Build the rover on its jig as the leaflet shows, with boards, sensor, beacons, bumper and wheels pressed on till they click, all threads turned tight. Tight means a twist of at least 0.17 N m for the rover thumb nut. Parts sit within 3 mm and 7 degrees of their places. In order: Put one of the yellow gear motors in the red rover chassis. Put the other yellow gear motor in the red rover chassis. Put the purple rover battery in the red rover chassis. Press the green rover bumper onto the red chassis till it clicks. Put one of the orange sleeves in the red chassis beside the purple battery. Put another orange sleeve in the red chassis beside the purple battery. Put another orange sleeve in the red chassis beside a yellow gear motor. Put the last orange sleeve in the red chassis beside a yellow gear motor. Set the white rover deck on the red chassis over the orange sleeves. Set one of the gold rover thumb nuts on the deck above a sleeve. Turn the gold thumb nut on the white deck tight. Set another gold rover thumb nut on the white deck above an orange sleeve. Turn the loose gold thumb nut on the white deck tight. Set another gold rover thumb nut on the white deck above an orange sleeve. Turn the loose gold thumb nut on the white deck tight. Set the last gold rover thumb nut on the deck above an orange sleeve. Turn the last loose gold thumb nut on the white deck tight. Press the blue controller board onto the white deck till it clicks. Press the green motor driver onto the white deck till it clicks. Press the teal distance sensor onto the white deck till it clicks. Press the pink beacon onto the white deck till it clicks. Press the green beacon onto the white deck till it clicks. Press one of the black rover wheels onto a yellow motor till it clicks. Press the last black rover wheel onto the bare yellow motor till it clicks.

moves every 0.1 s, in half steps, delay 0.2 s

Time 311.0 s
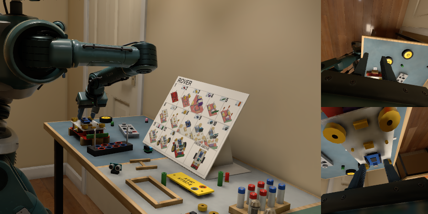C512 R431602654469579553413500450045e490533568 L392572708500600500592500539031e317514698

hold
hold
R509478482 L523500478500498500500
R519452461498502499500 L548502454500494500517
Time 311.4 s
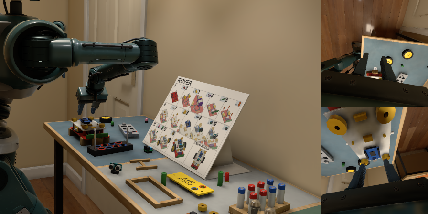C512 R431598654469579553413500450045e490530568 L392572708500600500592500539031e317514698

R535432438496506499500 L567522436500486500500
R546424421493510497500e515434414 L578546426499480502500
R554428410488514496500e510428398 L583564423499478502500
R558436403487518494500e500440395 L582572424500480500500
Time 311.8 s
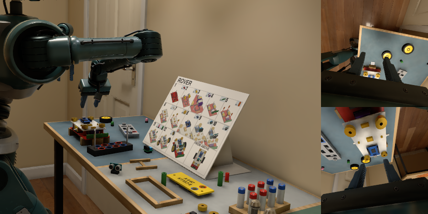C512 R436587644472580552412500453045e493523559 L403575697500600500589500546048e325522705

R562446398482522493500e494450390 L584568424
R565454393479526494500e485458388 L590560424498502499500e623592497
R568460390477530494500e477466389 L594552425498520499500e627562489
R568464388474534494500e470476391 L598544423500534500500e631532485
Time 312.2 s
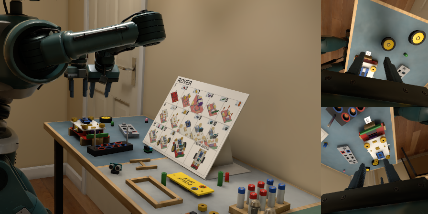C512 R449574623483587547406500466045e493510536 L421590681500600500584500555048e351549712

R566470384473538496500e465486397 L603532424500548500500e633512479
R566476381470540496500e461494405 L606522423500558500500e629500471
R565484378467544499500e461504412 L606516423500566497500e625500457
R562488375469550500500e460516416 L603512421500568497500
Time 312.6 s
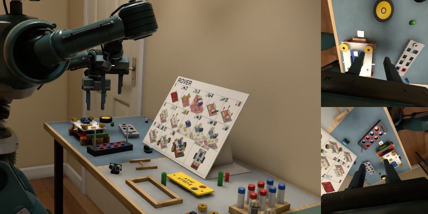C512 R464566599497594533400500492045e487505512 L442598665499600500595501530048e380558709

R558494374473554504500e455530415 L602508415498568499500
R552498372477556507500e450542416 L599504413500568500500
R547502371482558506500e443558418 L596500410500568500500
R545506372485560506500e438568421 L593498408498566499500
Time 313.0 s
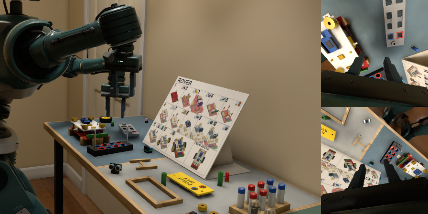C512 R478564569503599511406500533045e475511488 L467601645499600501597501474048e412557693

R542512372488560506500 L591502404497562497500
R539516375491556505500 L586512403498558499500
R536522380493546505500 L576532409498548499500
R532528390495536503500 L563550422498538499500
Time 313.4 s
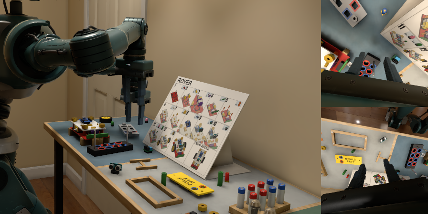C512 R485565546502600503424500566045e464523475 L484601628499600501579502438048e426554679

R525528412496522502500 L542556444498524499500
R517522437497510500500 L523550465
R509512466497504500500 L510532485497502497500
R504504488
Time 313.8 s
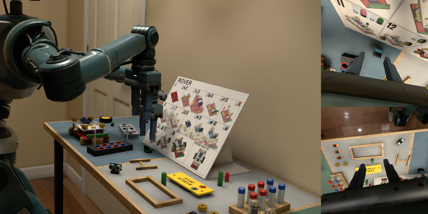C512 R491571525500600501441500580045e450537467 L496611613499600502562502421048e436553658

hold
L500500500
L501504498499502502500
L501520498499512502500
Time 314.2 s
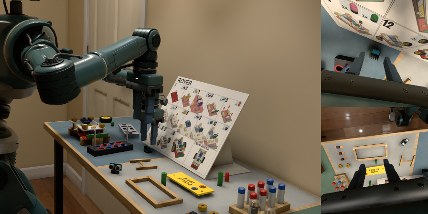C512 R492571522500600500442500581045e447539466 L496614612500600501562501421048e436554655

L500538497500520500500
L500540497500516500500
L500532500500506500460
L500518500500500500460
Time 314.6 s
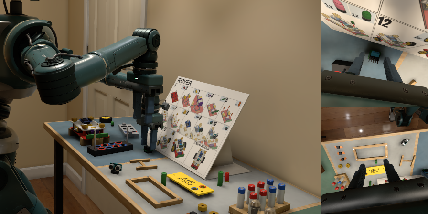C512 R492572522500600500442500581045e448539466 L496619611499600500554501416048e435556654

L500506500500500500460
L500500500500500500463
hold
hold
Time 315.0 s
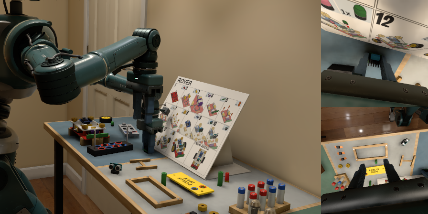C512 R492572522500600500442500581045e448538466 L496622611499600500553501415030e435557653

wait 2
L500472500
L500440500
L500410500e506468518
L496396505500498500500
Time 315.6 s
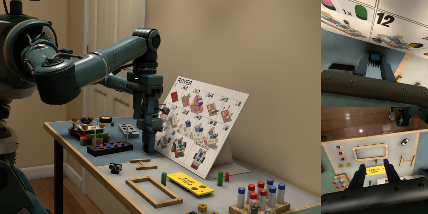C512 R492572522500600500442500581045e448538466 L496620611499600500553501415029e435556653

L477400512500484500500
R500500500 L453416526500468500500
L426450541499446502500
L407480551499430502500e456516590
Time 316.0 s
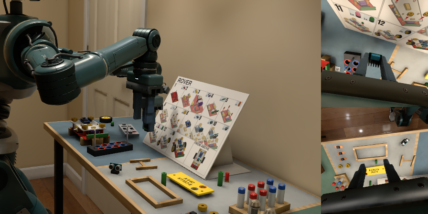C512 R492572522500600500442500581045e448539466 L494600612500600500557500418029e436549659

L395500557500422503500e446510595
L394502558500420503500e440492596
L391504559500420503500e434494588
L392502557500422503500e427502580
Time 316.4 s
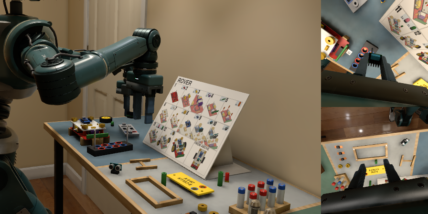C512 R492572522500600500442500581045e448539466 L473593624501600501591500459029e424549683

L392504557500422503500e422492578
L395506557499422502500e415494570
L407520551499428502500e416506556
L423538541500440503500
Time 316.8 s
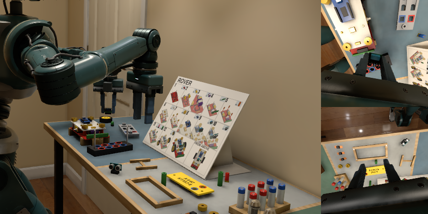C512 R492572522500600500442500581045e448539466 L453593635500600501600500508029e412548696

L453548524500466503500
L480548509500488503500
L496530502
L500510500500500500500
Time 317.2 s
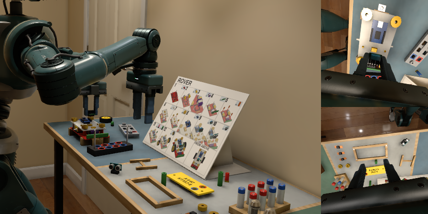C512 R492572522500600500442500581045e448539466 L438599643500600501588500548029e397551705

hold
hold
L500510500
L502518501500502500500
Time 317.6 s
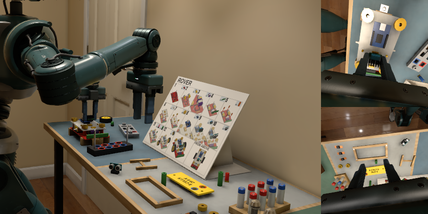C512 R492572522500600500442500581045e448539466 L437603644499600501587500549029e396553705

L502516501
L500510500
L500510500
L500512500
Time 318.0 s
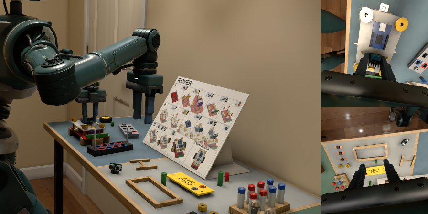C512 R492572522500600500442500581045e448539466 L437606644499600501588501548029e395554705

L500514500
L500516500
hold
hold
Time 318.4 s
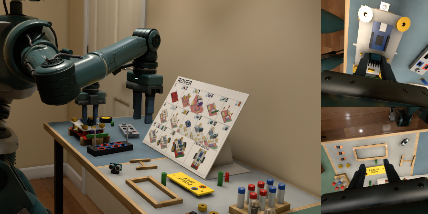C512 R492572522500600500442500581045e448539466 L437608644499600501588500548029e395555705

hold
hold
L500520500
L499524502
L499530502
